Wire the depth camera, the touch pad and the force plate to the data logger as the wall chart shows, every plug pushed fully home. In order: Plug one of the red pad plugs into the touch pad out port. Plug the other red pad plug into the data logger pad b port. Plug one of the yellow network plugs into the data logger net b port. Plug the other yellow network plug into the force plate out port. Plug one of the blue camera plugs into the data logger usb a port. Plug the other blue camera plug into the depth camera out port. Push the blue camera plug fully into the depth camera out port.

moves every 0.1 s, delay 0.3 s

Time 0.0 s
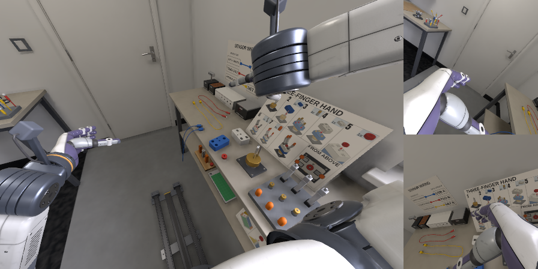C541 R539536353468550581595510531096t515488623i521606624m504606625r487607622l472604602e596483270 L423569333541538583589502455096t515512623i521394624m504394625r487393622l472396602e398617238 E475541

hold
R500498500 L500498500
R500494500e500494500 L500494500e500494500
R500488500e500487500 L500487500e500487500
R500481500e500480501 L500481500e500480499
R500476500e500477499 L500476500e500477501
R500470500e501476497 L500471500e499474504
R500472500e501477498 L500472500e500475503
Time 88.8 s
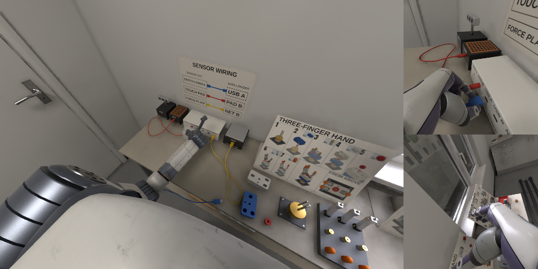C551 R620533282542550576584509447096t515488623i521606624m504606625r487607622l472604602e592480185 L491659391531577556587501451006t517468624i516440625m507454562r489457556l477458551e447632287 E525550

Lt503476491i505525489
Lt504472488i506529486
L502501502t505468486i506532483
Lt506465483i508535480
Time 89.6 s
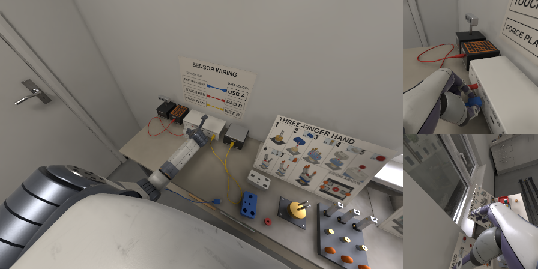C551 R620533282542550576584509447096t515488623i521606624m504606625r487607622l472604602e592480185 L492659392531577556587501451005t515467624i516440625m507454562r490457556l478458551e448632288 E525550

L504499502499493501500e504495514
L506500504499491500500e508494517
L507501506500492500500e507493517
L507501508500495500500e506494516
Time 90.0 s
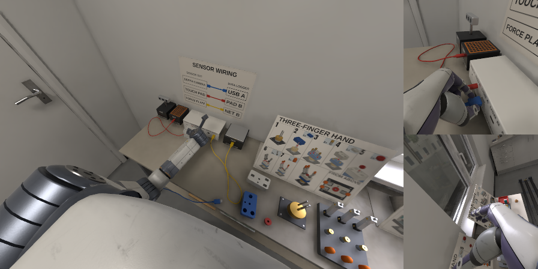C551 R620533282542550576584509447096t515488623i521606624m504606625r487607622l472604602e592480185 L492659392529578556588501453004t515467623i516440625m507454562r490457556l478458551e448631290 E525550

L506501508500497500500t507463480i509539476e506496511
L506502508
L505501507
L505501506t510465482i509541476
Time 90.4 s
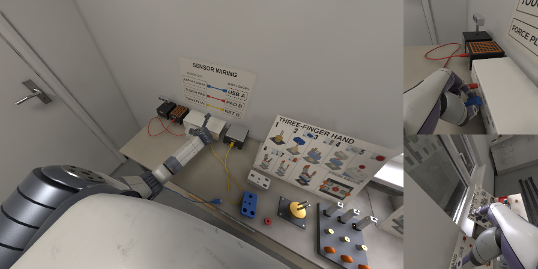C551 R620533282542550576584509447096t515488623i521606624m504606625r487607622l472604602e592480186 L494659394523578558593501462004t514466623i515439625m507454562r490457556l478458551e451629296 E525550

hold
hold
L502501503
L499500500
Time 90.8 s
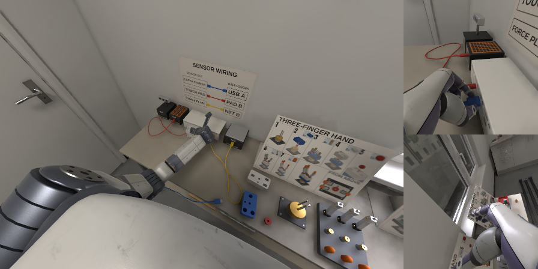C550 R620532282542550576584509447096t515488623i521606624m504606625r487607622l472604602e592480186 L494659394522578558593501464003t512465622i515438625m507454562r490457556l478458551e452629297 E525550

L499500499
L499500499t508473488i507533484
Lt502490497i502512496
L500500500500499500500t499501500i500499500
Lt499502499i500496500
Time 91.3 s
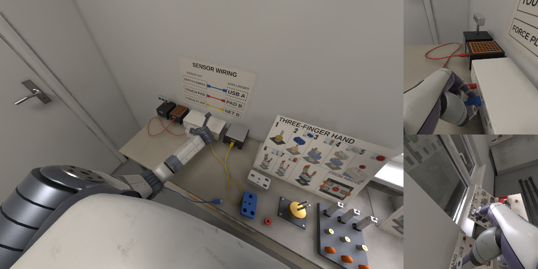C551 R620533282542550576584509447096t515488623i521606624m504606625r487607622l472604602e592480185 L494659393522578558593501463004t514465623i516438625m507454562r490457556l478458551e450629295 E525550

Lt499504499i499495500
Lt501508501i500493500m500501505r500502504l501502504
Lt502508501i500495500m500501506r500501503l500501503
Lt502505501i500498500m500502508r500502507l501502506
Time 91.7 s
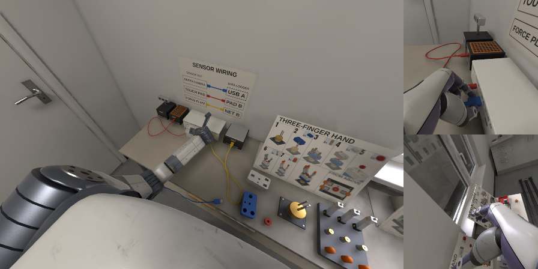C551 R620533282542550576584509447096t515488623i521606624m504606625r487607622l472604602e592480185 L494659393522578558593501464008t513468623i515435625m507454562r490457556l478458551e451629295 E525550

Lt501502501m499501507r500500504
Lr500500504l500500503
Lr500500502l500500502
Lm500500502r500500502
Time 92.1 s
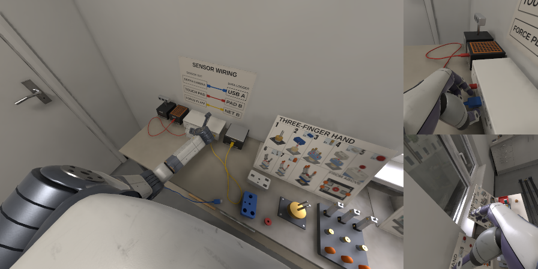C551 R620533282542550576584509447096t515488623i521606624m504606625r487607622l472604602e592480185 L494659393522578558593501464017t515476624i515430625m507456569r490459561l478460556e451629295 E525550

hold
Lr500500501l501500501
L499494498r500501501l501500501
L497483493500501500500
L491472484500503500500r500501501
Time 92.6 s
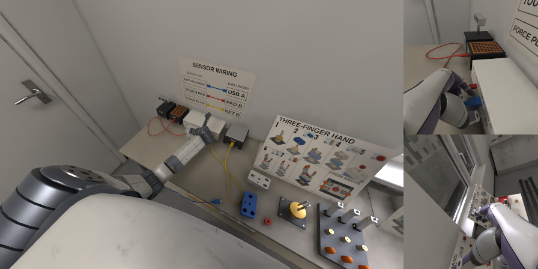C551 R620533282542550576584509447096t515488623i521606624m504606625r487607622l472604602e592480185 L494659393522578558593501464017t515476624i515430625m506457574r490459565l478461559e451629295 E525550

L485467472500506500500e470503485
L486472460500509500500e462503477
L494483451500514500500e460503471
L504494446500517499500e463502466
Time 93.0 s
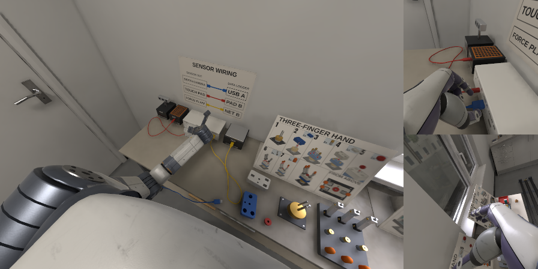C551 R620533282542550576584509447096t515488623i521606624m504606625r487607622l472604602e591480185 L492652389523578558592501462017t515476624i515430625m506457574r490460566l479461559e448630294 E525550

L509500446500518499500e464500466
L512502445500518499500e465497468
L512503445500519500500
L512503445500519500500
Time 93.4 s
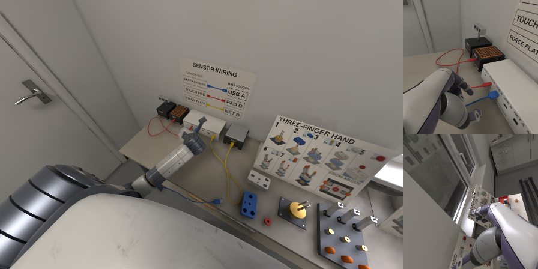C551 R620533282542550576584509447096t515488623i521606624m504606625r487607622l472604602e592480185 L491646368536578552582500443017t515476624i515430625m506457574r490460566l479461559e431631281 E525550

L512503446500519500500e468490474
L512503446500518499500e469488477
L513503446500518499500e470486480
L513503445500519499500e471485481
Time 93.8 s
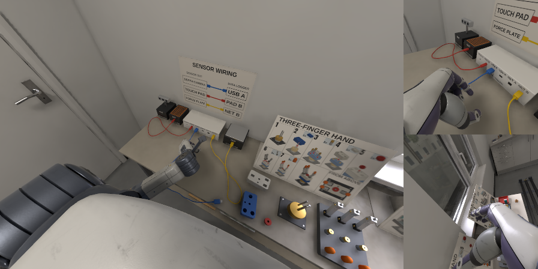C551 R620533282542550576584509447096t515488623i521606624m504606625r487607622l472604602e592480185 L495646349546578543568500427017t515476624i515430625m506457574r490460566l479461559e421629272 E525550

L512502446500519499500e473484483
L512502447500519499500e476484485
L512502447500518500500e479484487
L513504446500519500500e481485489
